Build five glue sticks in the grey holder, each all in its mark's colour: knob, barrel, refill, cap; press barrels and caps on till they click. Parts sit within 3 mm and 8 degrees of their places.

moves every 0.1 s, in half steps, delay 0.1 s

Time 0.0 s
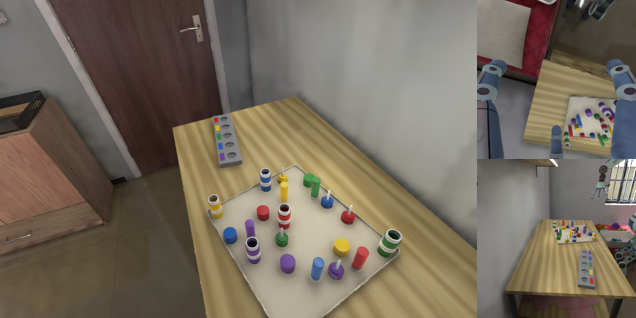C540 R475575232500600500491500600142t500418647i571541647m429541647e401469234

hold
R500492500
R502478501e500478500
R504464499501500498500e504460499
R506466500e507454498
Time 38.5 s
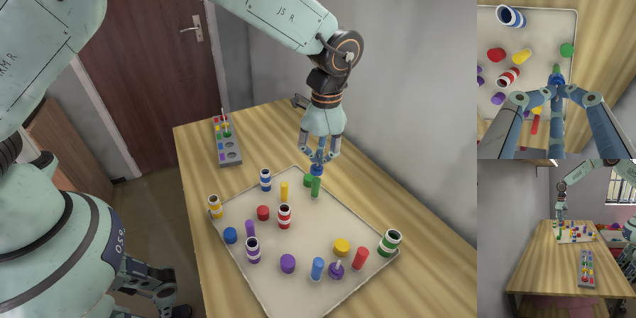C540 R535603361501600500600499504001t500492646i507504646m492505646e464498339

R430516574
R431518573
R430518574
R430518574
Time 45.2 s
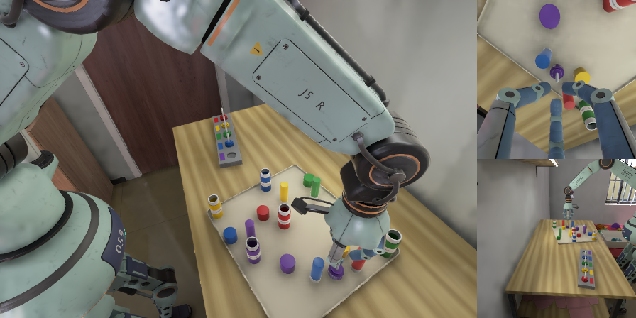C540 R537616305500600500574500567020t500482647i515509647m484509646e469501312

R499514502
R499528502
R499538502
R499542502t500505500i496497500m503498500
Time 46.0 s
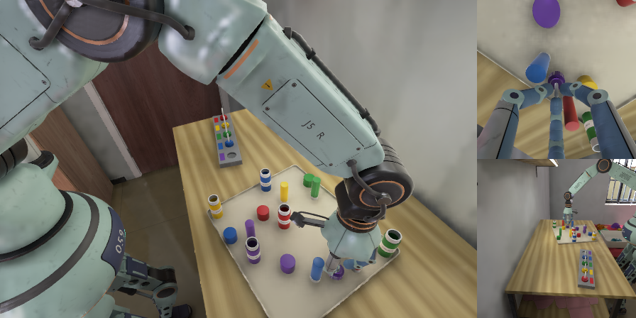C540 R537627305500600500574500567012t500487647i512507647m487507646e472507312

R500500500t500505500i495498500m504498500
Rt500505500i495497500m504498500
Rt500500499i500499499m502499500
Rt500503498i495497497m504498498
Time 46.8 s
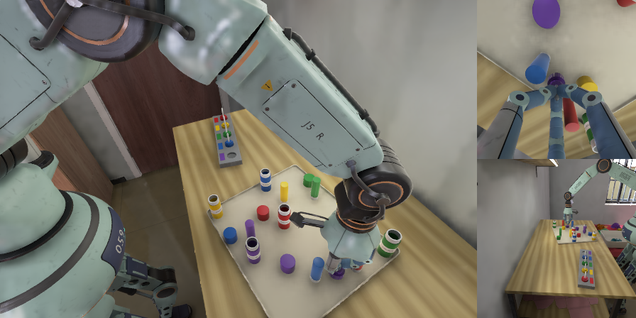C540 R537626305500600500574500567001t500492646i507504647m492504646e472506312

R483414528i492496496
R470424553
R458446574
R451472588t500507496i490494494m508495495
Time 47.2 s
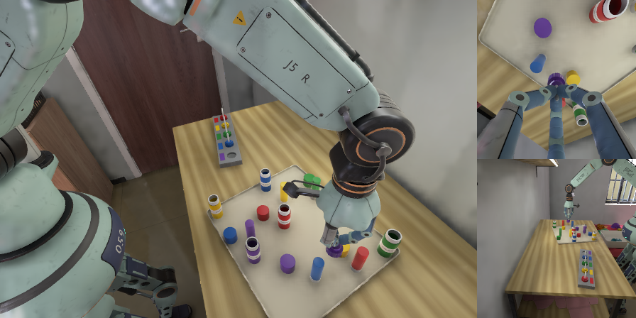C540 R533609312500600500574500567001t500492646i507504647m491505646e464494316

R449490592t500508496i489494493m510495494
R448498596t500507497i490494494m509495495
R447498598t500505497i492496495m507496496
R445500597
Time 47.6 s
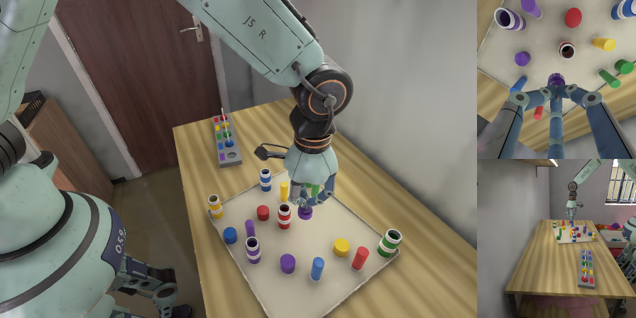C540 R522606331500600499574500567001t500492646i507504647m492504646e457486326

R445500597
R447498593t500506497i492495495
R447498593i493496496
R446498595i491495495m508496495
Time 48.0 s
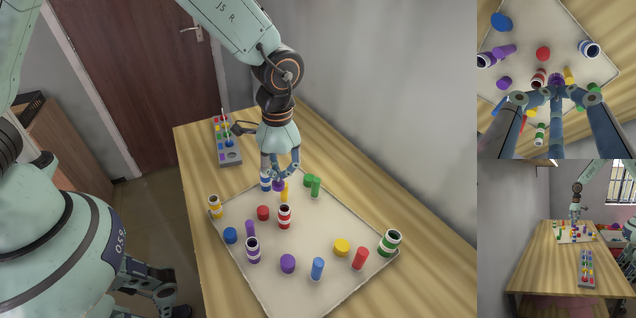C540 R510605353500600499574500567001t500492646i507504646m491504646e451481336

R449498594i492496496m507496496
R446500595
R447500593
R447498593i492495495
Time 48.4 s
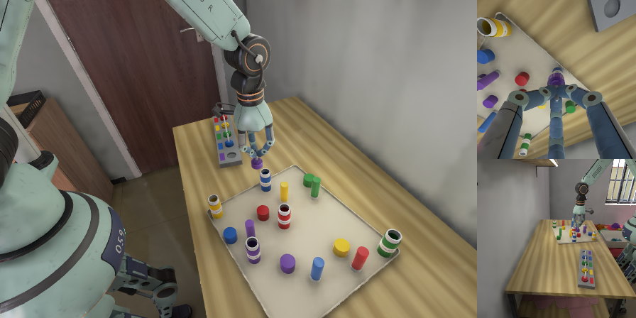C540 R498605374500600499574500567001t500492646i507504647m491504646e445480346

R446500595
R446508595
R449520592t500507497i491495495m509495495
R459546577t500506498i492496496m507496496
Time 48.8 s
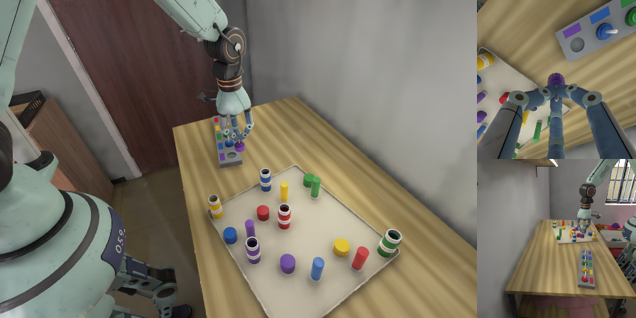C540 R486605394500600499574500567001t500492646i507504646m491504646e440481356

R469566555t500506497i491495495m508496495
R483560530t500507496i490494494m509495495
R494542511t500508495i489494493m510494494
R499524502t500507497i491495495m509495495
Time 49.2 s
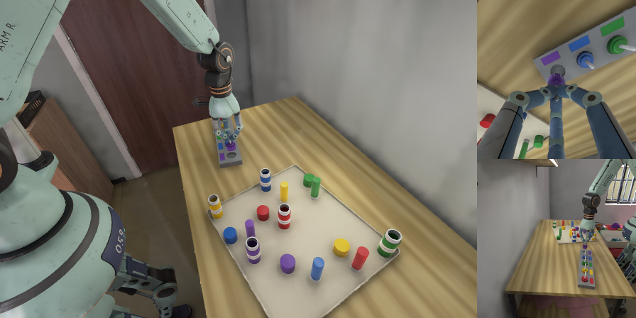C540 R479617407500600499574501567001t500492646i507504647m492504646e441488366

R500512500t500505498i493496496m507496496
hold
hold
R501500498
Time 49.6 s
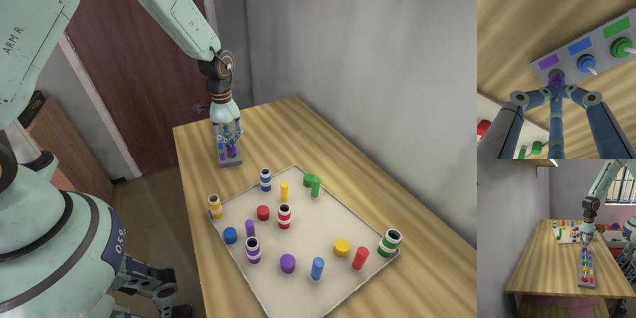C540 R479621407500600500574500567001t500492647i507504647m491504646e442490367

hold
hold
hold
R497508501501500503500
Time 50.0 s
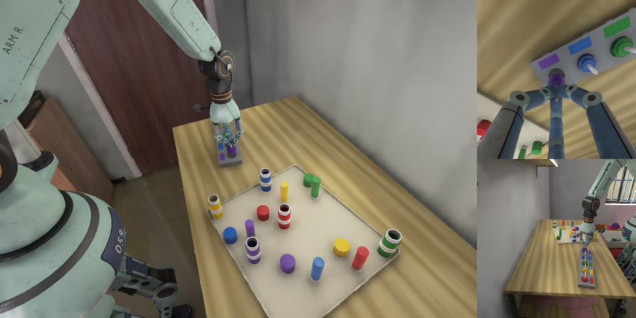C540 R479621407500600500574500567001t500492647i507504647m491504646e442490367

R497518501504500506500
R499518502
R500514500
R498514499
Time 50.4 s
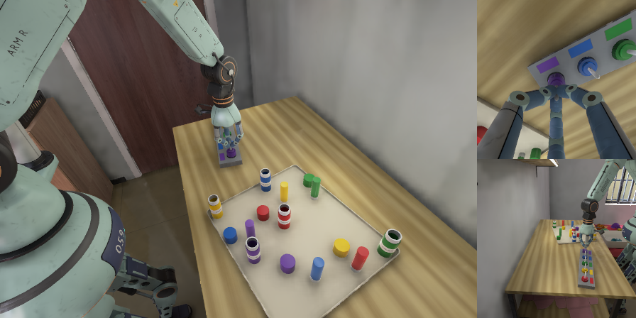C540 R479624407498600501574501567001t500492647i507504647m491504646e444492367

R500512500t500504498i494497497m505497497
R500508500t500501499i498499499m502499499
R500502500t500499500i501501500m499501500
Rt500497500i503502500m497502500
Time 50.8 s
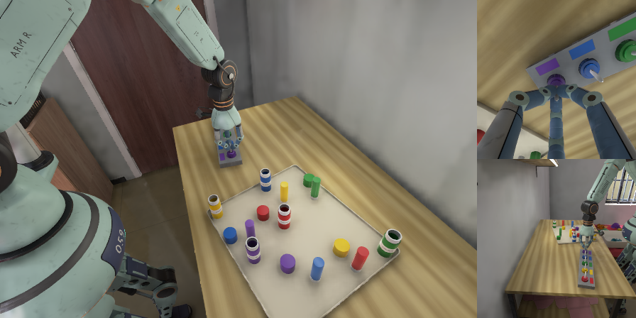C540 R478626407498600502574501567003t500491647i508505647m491505646e445494368

Rt500495500i504502500m496502500
Rt500491500i507504500m493504500
Rt500493500i506503500m496503500
hold
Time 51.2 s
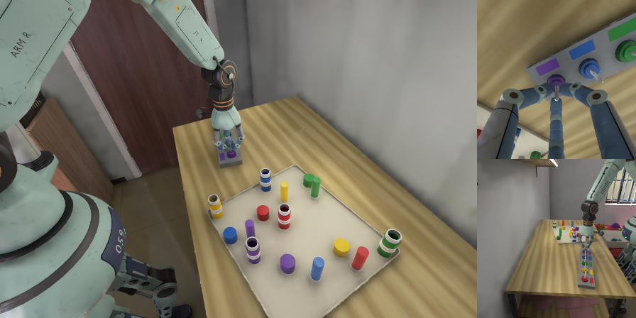C540 R478626407498600502574501567016t500484647i513508647m486508646e445494368

Rt500499500
Rm500500501
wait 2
R504480495
R508460484
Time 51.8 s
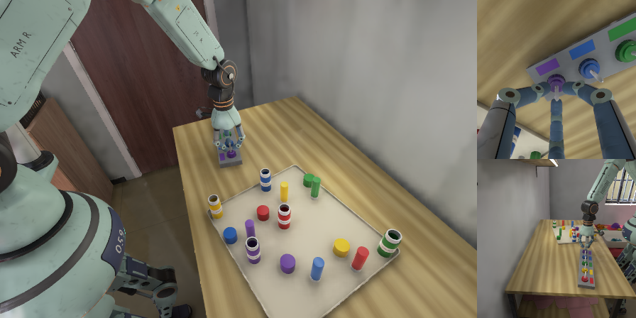C540 R478625407497600501574501567020t500482647i516509647m485509647e445494368

R523458455
R539466423t500495500i505503500m495503500
R547480406t500489500i510506500m490506500
R549492401498500499500i509505500
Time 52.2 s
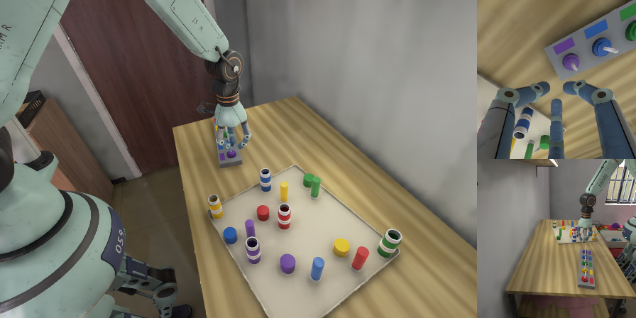C540 R485617395498600502574501567026t500479647i518511647m482510647e445487360

R549500401
R549500401
R552498400497500497500
R552498400
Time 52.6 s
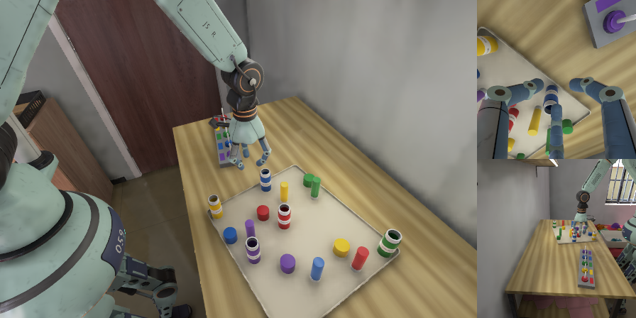C540 R496617373498600501574501567042t500471647i525515647m475515647e450485349

R548500403
R549500401
R549500401
R546500408499500497500
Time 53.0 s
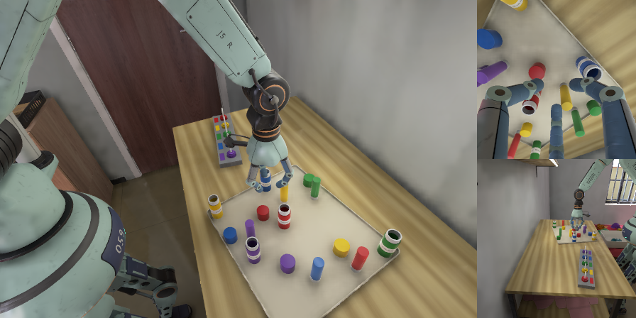C540 R507616351499600501574500567042t500471647i525515647m475515647e455486338

R537500428
R524500453
R513500477
R503500492498500499500
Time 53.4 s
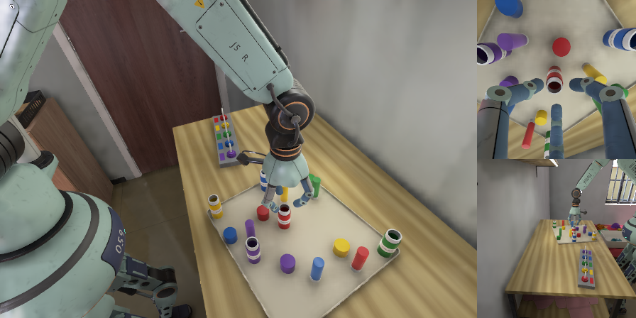C540 R514616338500600501574500567043t500471647i525515647m475515647e458488330

hold
hold
R499512502
R499526502
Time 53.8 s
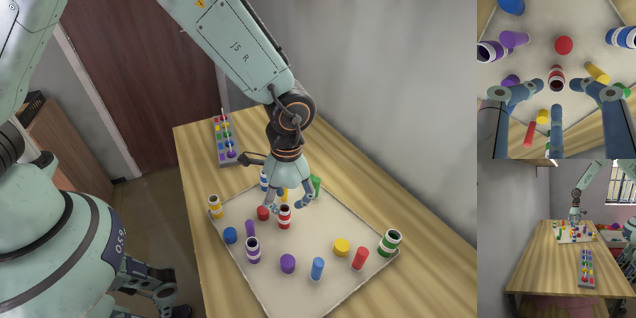C540 R514617337500600500574500568043t500471647i525515647m475515647e458488329

R500538500
R500544500t500505500i495497500m505497500
R500536500
R500526500t500505500i495497500m505497500
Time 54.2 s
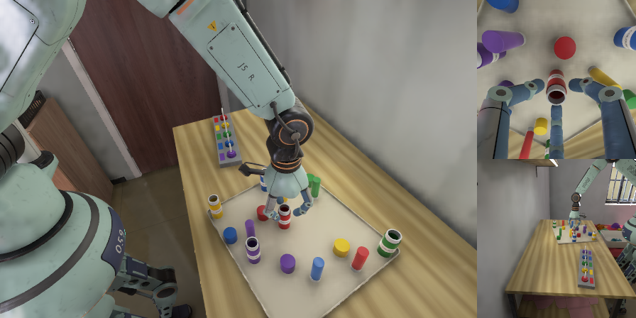C540 R514624337500600500574500568040t500472647i524514647m476514647e462492330

R500514500t500505500i495497500m505497500
Rt500505500i495497500m505497500
Rt500505500i495497500m505497500
Rt500503498i495497497m505497497
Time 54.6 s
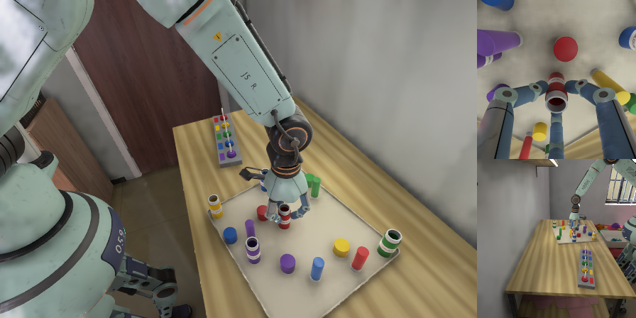C540 R514627337500600500574500568027t500478647i519511647m481511648e464495330

Rt500508496i489494494m511493494
Rt500513494i484490491m517490490
R500496500t500513494i484491491
R500478500
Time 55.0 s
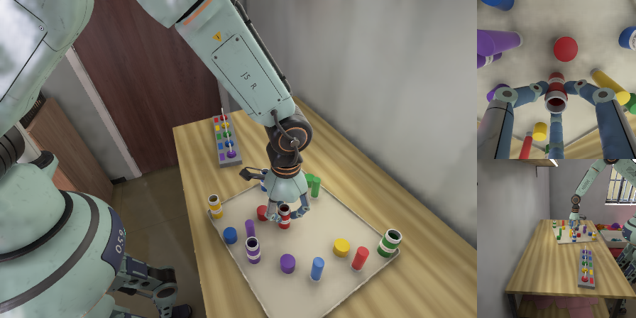C540 R514627337500600500574500568025t500479646i518510646m482510646e464495330

R499456502
R495430513
R491412531
R479426558
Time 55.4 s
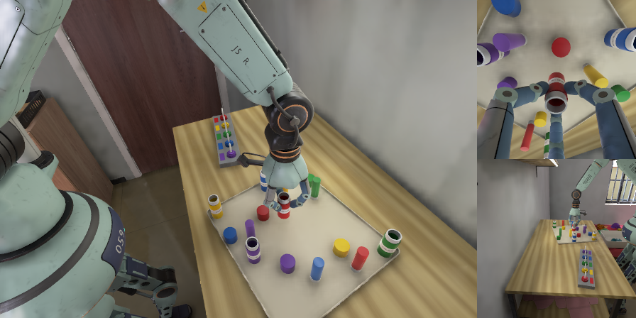C540 R513616340500600500574500567025t500479646i517510646m482510646e459488330

R472448583
R469474597
R467492603
R464500604
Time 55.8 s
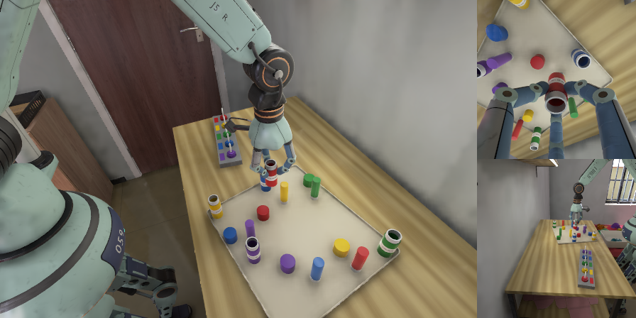C540 R507606358500600500574500568024t500480646i517510646m482510646e450481337

R465500602
R466500605
R466500605
R465502602i485490492m517492491
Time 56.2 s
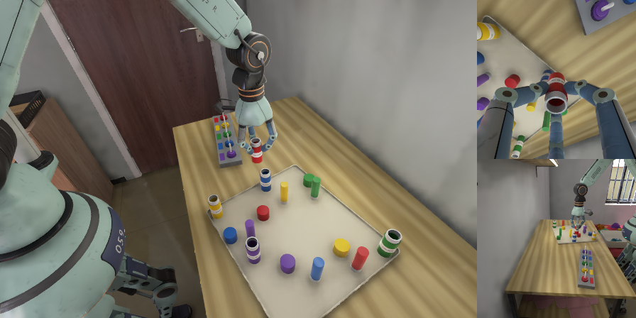C540 R499606381500600499574500568024t500480646i517510646m482510646e447482348

R465502602
R465500602
R464500604
R464500604
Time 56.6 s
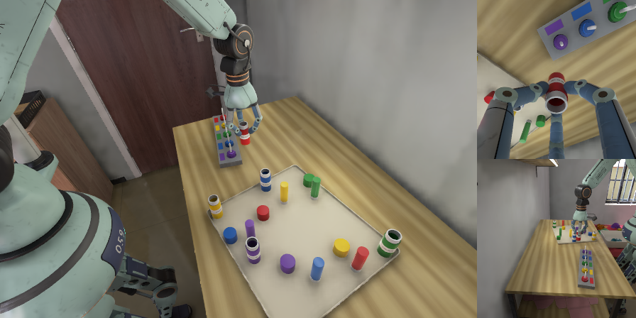C540 R491606403500600499574500568024t500479646i518510646m483510646e443485359

R465502602
R466500605
R464500604
R465500602
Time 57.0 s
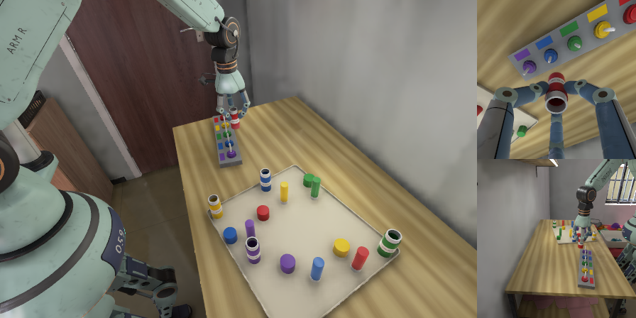C540 R483606426500600499574500567024t500479646i518510646m483510646e440491371

R465500602
R464502604
R464502604
R466502598
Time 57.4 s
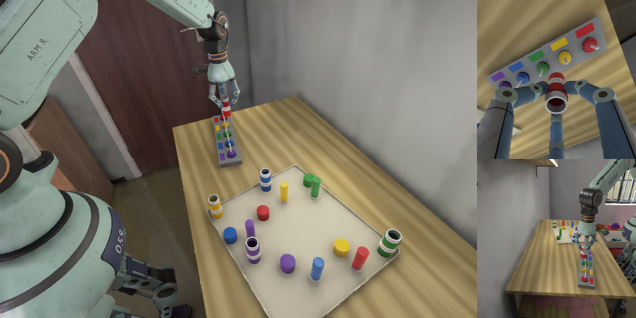C540 R475606449500600499574500567024t500479646i518510646m483510646e436501383

R468504593
R476508570
R486510544
R494508521
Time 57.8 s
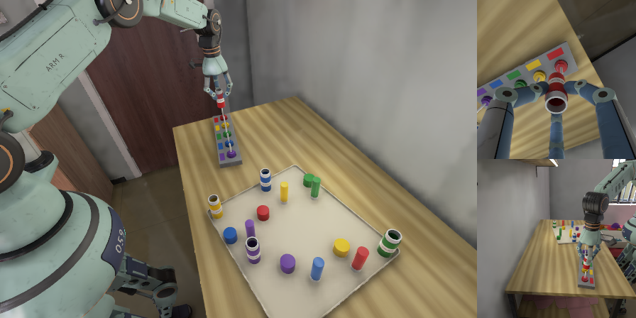C540 R469607467500600499574500567024t500479646i518510646m483510646e433515393

R497504508m516491492
hold
R499500502
hold
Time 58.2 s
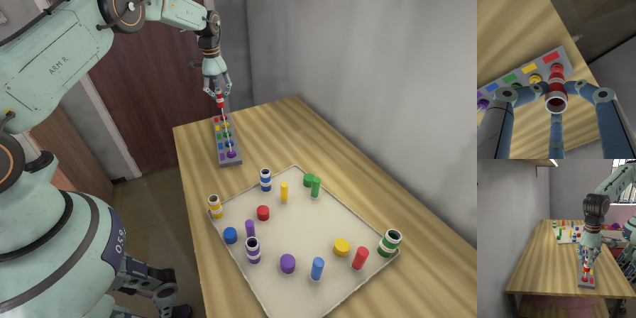C540 R469608469500600500574500567024t500479646i518510646m483510646e432518395

hold
R503512499
R504528499499500502500
R504536501
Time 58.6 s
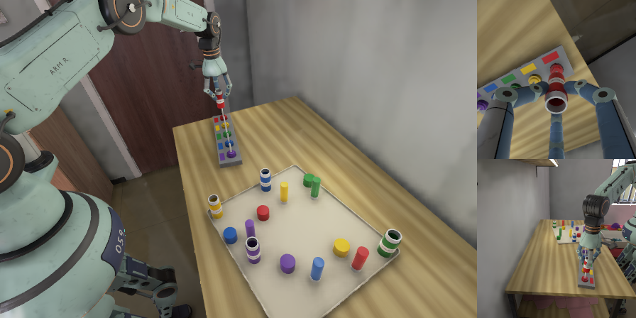C540 R469610469500600500574500567024t500479646i518510646m483510646e432519395

R502538501
R501536498
R501530498
R500520500
